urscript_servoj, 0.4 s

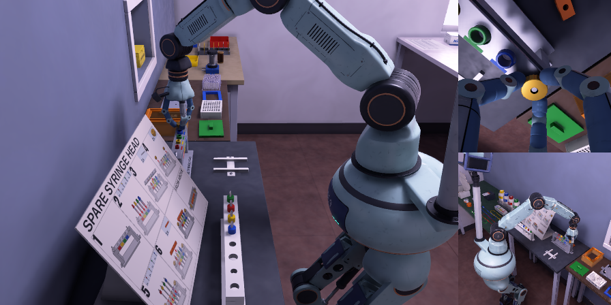R joints 32 41 79 6 54 39, 490 -311 918, 0 1 -100, 27 -96 -1, 23, tips 0 -20 146, 19 4 145, -13 15 145. Torso joints 273. Base. Camera 401 822 1452, -5 -87 -49, -100 5 1
servoj([0.5552, 0.7095, 1.3762, 0.0974, 0.9414, 0.6860])
rq_move(213)
set_thumb([0.000, -0.020, 0.146])
set_index([0.019, 0.004, 0.145])
set_middle([-0.013, 0.015, 0.145])
set_torso([0.273])
set_base([0.000, 0.000, 0.0000])

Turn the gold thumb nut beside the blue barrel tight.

servoj([0.5557, 0.7012, 1.3862, 0.0982, 0.9378, 1.1646])
rq_move(243)
set_thumb([0.000, 0.001, 0.135])
set_index([-0.011, 0.003, 0.130])
set_middle([0.005, -0.015, 0.127])
